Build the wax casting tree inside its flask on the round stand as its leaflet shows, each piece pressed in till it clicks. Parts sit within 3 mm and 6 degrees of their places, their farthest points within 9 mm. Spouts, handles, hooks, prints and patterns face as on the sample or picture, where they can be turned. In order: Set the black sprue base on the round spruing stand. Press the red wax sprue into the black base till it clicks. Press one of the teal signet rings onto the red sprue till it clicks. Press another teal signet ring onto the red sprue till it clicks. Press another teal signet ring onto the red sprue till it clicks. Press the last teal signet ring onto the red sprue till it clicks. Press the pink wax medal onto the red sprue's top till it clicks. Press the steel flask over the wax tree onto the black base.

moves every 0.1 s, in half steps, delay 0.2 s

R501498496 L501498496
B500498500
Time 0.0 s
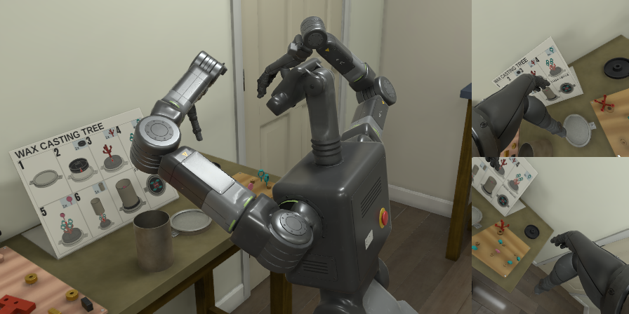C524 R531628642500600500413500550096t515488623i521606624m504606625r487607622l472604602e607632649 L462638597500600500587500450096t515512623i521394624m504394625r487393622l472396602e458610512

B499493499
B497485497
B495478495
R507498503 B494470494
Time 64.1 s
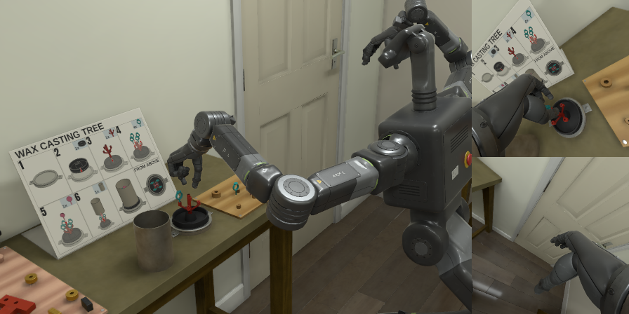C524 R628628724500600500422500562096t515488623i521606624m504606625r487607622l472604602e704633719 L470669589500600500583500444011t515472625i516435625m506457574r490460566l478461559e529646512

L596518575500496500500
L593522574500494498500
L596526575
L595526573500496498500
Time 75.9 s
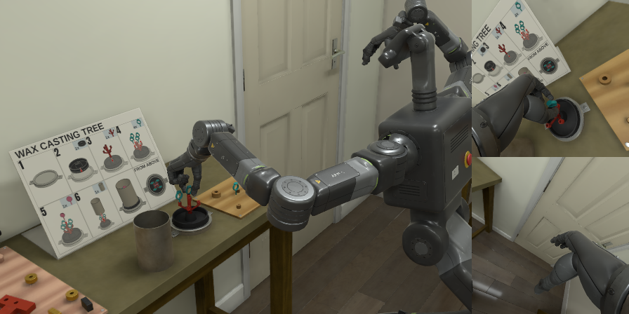C524 R628628724500600500422500562096t515488623i521606624m504606625r487607622l472604602e704633719 L465676587501600499581499441008t515470625i515437626m506457574r490460566l478461559e529647512

L504486497
L502468500
L504456499
L509460494
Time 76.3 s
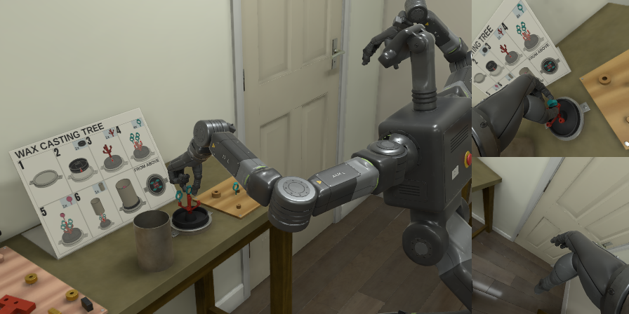C524 R628628723500600500422500562096t515488623i521606624m504606625r487607622l472604602e704633719 L465674587500600500581500441008t515470625i515437626m506457574r490460566l478461559e529647512

L514470489
L516480489
L514490489
L509494494
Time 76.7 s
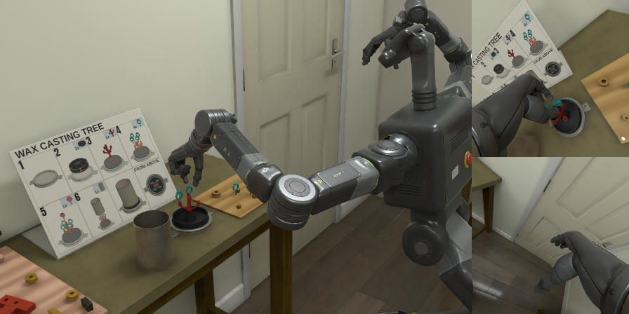C524 R628628724500600500422500562096t515488623i521606624m504606625r487607622l472604602e704633719 L468668586500600500581500441008t515470625i515437626m506457574r490460566l478461559e530646511

hold
hold
hold
L500506500
L500514500
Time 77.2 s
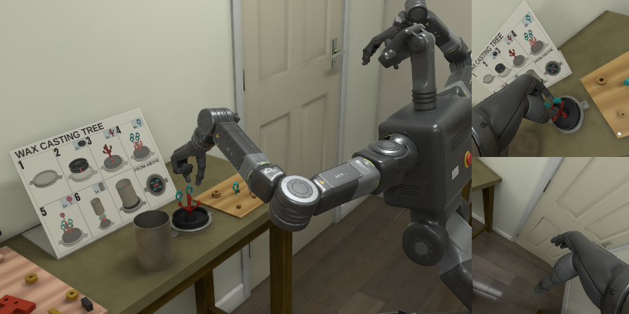C524 R628628724500600500422500562096t515488623i521606624m504606625r487607622l472604602e704633719 L469667585500600500581500441008t515470625i515437626m506457574r490460566l478461559e530646510

L500518500
L500516500
L502512498
L502514498
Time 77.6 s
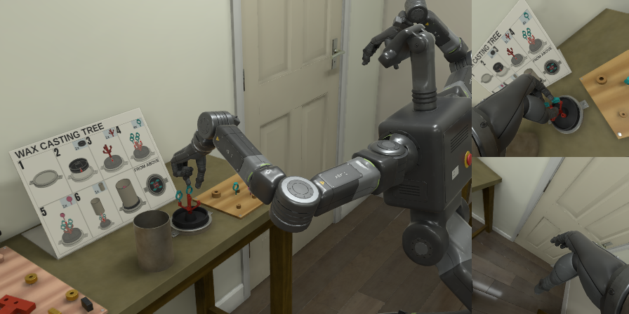C524 R628628724500600500422500562096t515488623i521606624m504606625r487607622l472604602e704633719 L468670585500600500581500441008t515470625i515437626m506457574r490460566l478461559e531647510

L500520498
L498526498
L497530496
L497532494
